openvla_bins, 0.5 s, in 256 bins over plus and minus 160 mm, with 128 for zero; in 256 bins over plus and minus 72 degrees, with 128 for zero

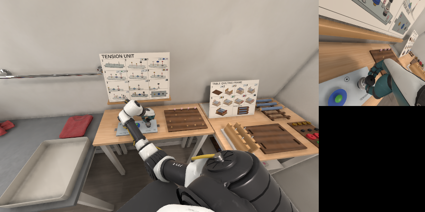R -83 99 774, -2 74 67, 72 -46 52, 25, tips 15 25 124, 24 65 125, 6 65 125, -10 42 57, -22 41 51. Base. Head -37 41. Camera 1483, 1 -74 -67

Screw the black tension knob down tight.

128 128 128 128 136 136 92 126 111 131 129 139 130 128 138 130 128 128 128 128 128 129 128 128 128 128 128
